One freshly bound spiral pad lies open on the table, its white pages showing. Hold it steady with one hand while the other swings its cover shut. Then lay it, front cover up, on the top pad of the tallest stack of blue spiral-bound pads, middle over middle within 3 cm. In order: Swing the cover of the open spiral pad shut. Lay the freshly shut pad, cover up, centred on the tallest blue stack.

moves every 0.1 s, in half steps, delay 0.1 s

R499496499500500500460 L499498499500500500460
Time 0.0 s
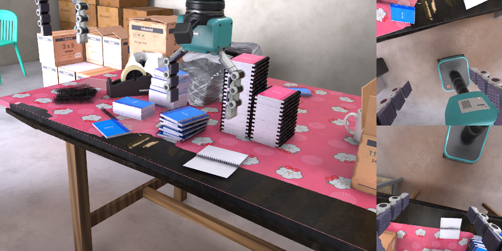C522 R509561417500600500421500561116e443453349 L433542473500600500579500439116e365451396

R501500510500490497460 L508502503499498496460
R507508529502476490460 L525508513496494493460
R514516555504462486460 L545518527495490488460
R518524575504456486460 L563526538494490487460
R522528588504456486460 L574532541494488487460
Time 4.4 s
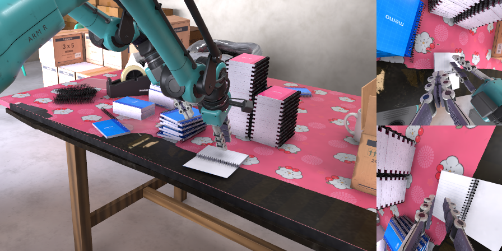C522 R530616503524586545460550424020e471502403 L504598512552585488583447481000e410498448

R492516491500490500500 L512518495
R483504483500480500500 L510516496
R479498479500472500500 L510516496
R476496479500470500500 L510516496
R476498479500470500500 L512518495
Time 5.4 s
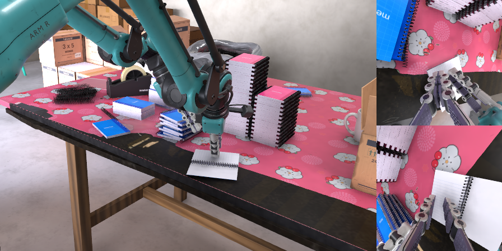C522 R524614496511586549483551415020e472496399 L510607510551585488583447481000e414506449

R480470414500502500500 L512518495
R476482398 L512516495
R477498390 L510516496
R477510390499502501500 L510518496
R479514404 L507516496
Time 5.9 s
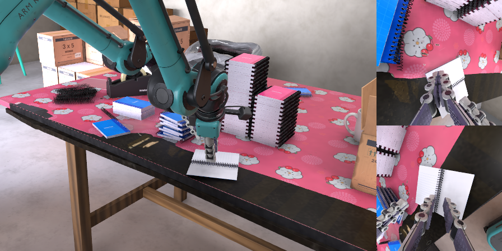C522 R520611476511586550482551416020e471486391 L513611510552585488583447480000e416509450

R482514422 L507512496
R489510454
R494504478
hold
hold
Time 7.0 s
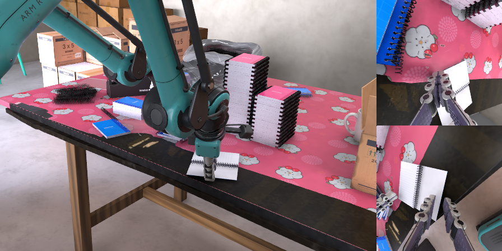C522 R519618466509587549485550415020e475488389 L514619510553584491583446486000e417514450

R501500513
R501490513
R501480513 L499504499
R501464513
R500452516
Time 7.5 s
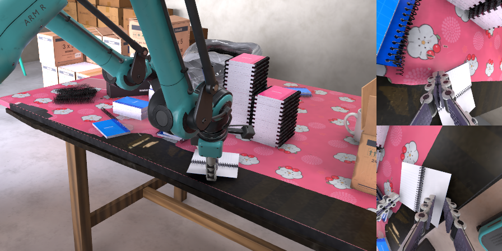C522 R520618469508587549486550414020e475488390 L514620510553584491583446487000e417515451

R501446523
R502446530
R505452541
R508460551497500500500
R511470560486500502500
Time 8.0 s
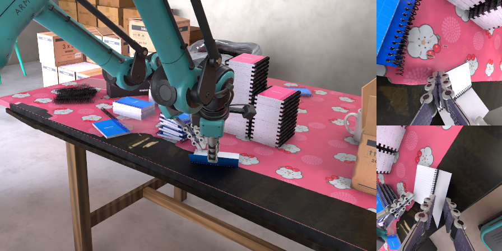C522 R521607476508587549486550414020e471484389 L514620510553584491583446487000e417516451

R510480566473500503500
R510490566464500505500
R509498561460500506500
R508506551460500506500
R506512543460500506540
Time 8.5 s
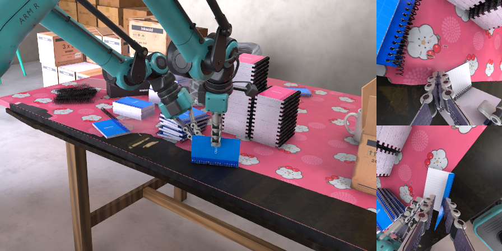C522 R524604489505595530485531406020e470491396 L514620510553584491583446487000e417515451

R504516534460502506540
R503518527461502505540
R500516516474500501540
R500514506487500501540
R499508501497500500540
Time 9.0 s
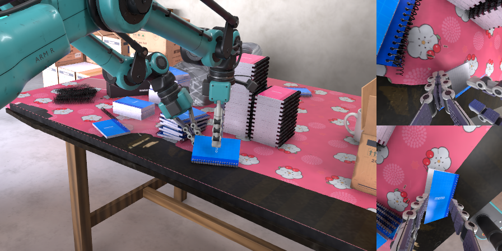C522 R525609497501600500484500401060e472517408 L514620510553584491583446487000e417515451

R499504499500500500540 L497502500
R499504499503500500527 L493494504
R499504499 L485480508
R497502500501500499500 L470454508
R493498498499500496500 L454432506
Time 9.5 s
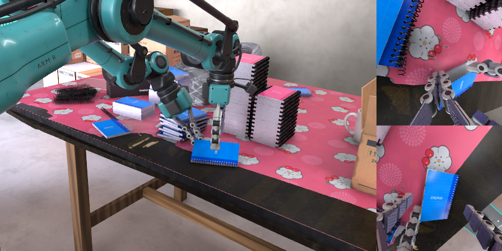C522 R525611497500600500483500401106e472518409 L512619511553584491583446487000e416512451

R487500498498500489500 L435420502
R483502499497500479500 L421420501
R482504500496500471500 L406428500
R480504502495500470500 L398436500
R480504502495500470500 L391446498
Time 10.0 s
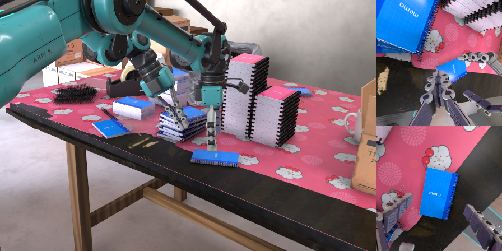C522 R522612497513599498483500401106e467513410 L496602512553584491583446487000e405493448

R481506503495500470500 L390454496
R482506500495500470500 L387462493
R482504500496500471500 L384468493
R482504500496500474500 L384472493
R484502500496500474500 L386476492
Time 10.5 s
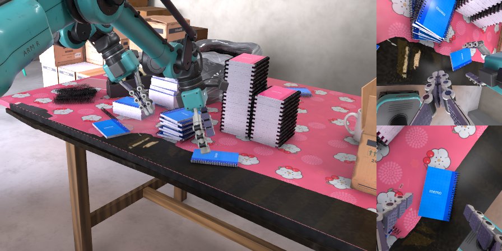C522 R518614498533594494483500401106e460511412 L474594512553584492583446487000e394482446

R487502501496500480500 L400482493
R492500499498500486500 L420486494
R496500498499500493500 L452492494
hold
hold
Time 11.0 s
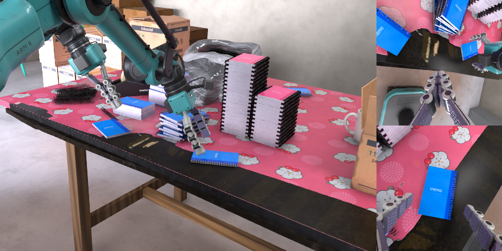C522 R516615499546588492483500401106e456513414 L453591511553584491583446487000e384475444

hold
L499496499
R499500496
R499516496
R498534494500498500500
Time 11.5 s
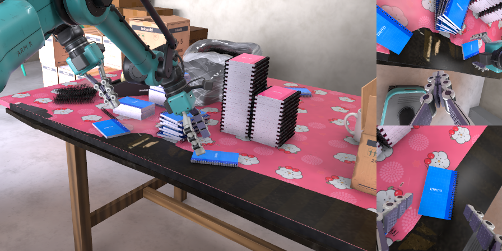C522 R516615499546588492483500401106e456513415 L452591511553584491583446487000e384475444

R497538497
R497530497
R499514499
R500504497
hold
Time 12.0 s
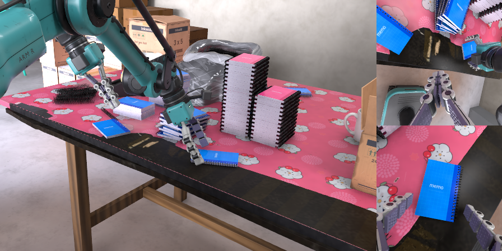C522 R515622498547588492484500401106e456517416 L452591511553584491583446487000e384475444

R500496497500500500473
R500496497
hold
hold
hold
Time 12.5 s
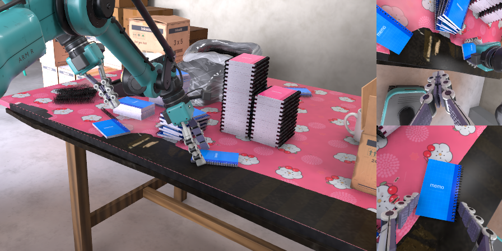C522 R515622498547588492484500401085e456517416 L452591511553584491583446487000e384475444

hold
R503496497
R501482499500498500500
R500464500500496500500
R496436504500484500500
R494420508500474500500
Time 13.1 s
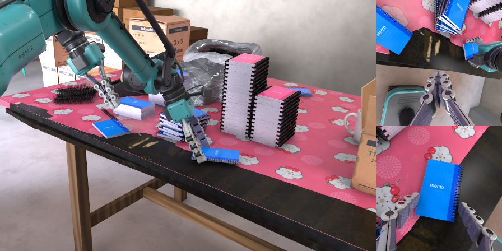C522 R515617499547588494488500401085e456513415 L452591511553584491583446487000e384475444

R494434505501476499500
R497464503
hold
hold
hold
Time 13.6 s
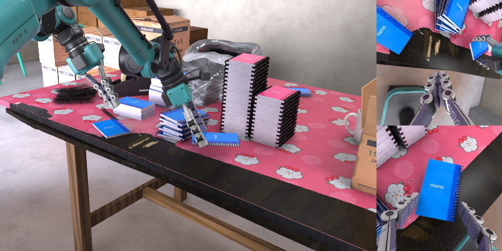C522 R514609500547588499498500400085e455505412 L452591511553584491583446487000e384475444

hold
hold
hold
R502498496
hold
hold
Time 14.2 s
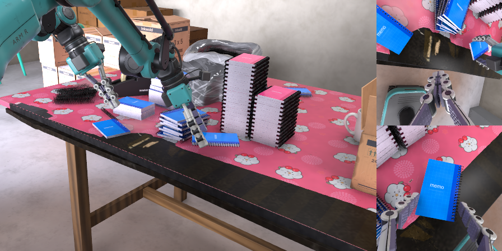C522 R514609500548588499498500400085e455505412 L452591511553584491583446487000e384475444

hold
R491466516500486500500
R482438537500472500500
R470428556499462501500
R463438567501458501500
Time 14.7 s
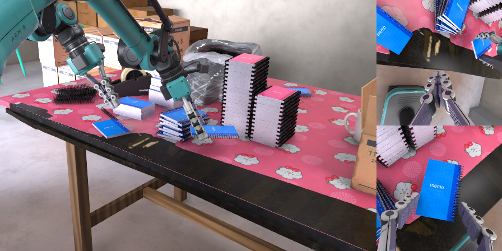C522 R513603504547588504508500400085e454503411 L452591511553584491583446487000e384475444

R460456578501458501500
R457468584503458500500
R455482588501460499500
R452494588501460499500
R452506588503460500500
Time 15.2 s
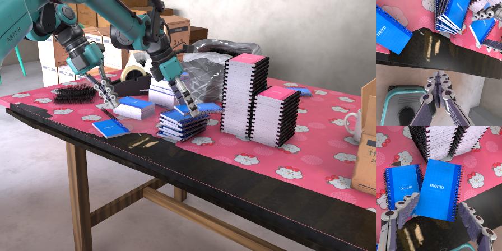C522 R502596525543589519542499409085e449507414 L452591511553584491583446487000e384475444

R454514584503458500500
R462522571501458501500
R473526554501460501500
R484532530503470500500
R492532512503482500500
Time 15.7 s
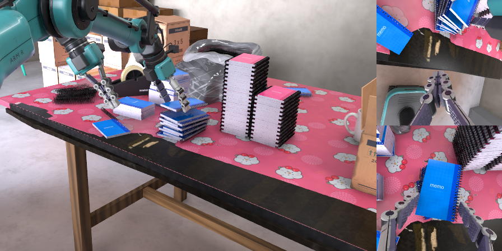C522 R494601540534589531567500426085e448520419 L452591511553584491583446487000e384475444

R497526500
R499516496
hold
hold
hold
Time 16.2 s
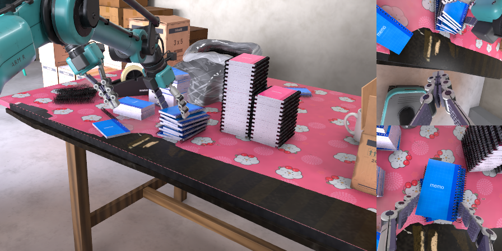C522 R494605540533588533570500428085e449522419 L452591511553584491583446487000e384475444

R500496497500500500517
hold
hold
hold
hold
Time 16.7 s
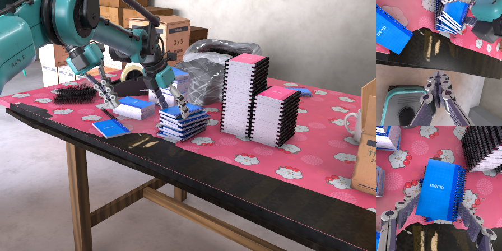C522 R494605540533589532570500428085e449522419 L452591511553584491583446487000e384475444

hold
hold
hold
R502492496
R500470494
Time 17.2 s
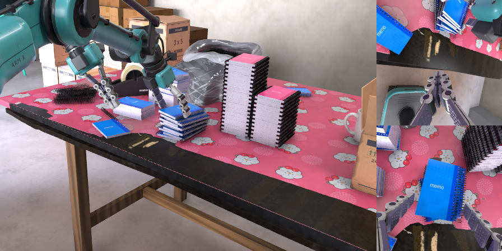C522 R494605540533589532570500428102e449522419 L452591511553584491583446487000e384475444

R495442491
R487408485
R479390476
R476394473
R477412475
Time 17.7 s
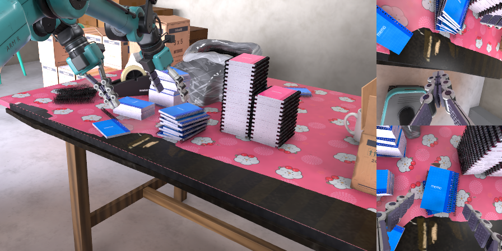C522 R491587537533589533570500428102e447506415 L452591511553584491583446487000e384475444

R485446484
hold
R499492496
hold
hold
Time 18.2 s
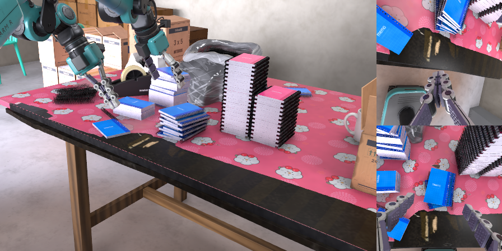C522 R489581536533589532570500428102e445501413 L452591511553584491583446487000e384475444

hold
hold
hold
hold
hold
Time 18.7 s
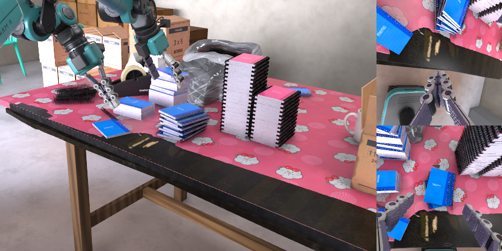C522 R489581536533589532570500428102e445501413 L452591511553584491583446487000e384475444

hold
hold
hold
hold
hold
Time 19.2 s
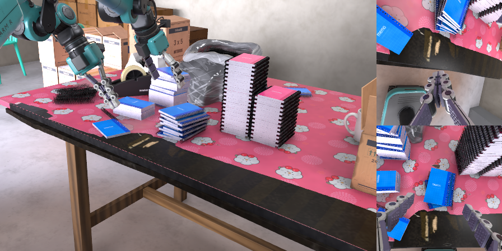C522 R489581536533589532570500428102e445501413 L452591511553584491583446487000e384475444

done
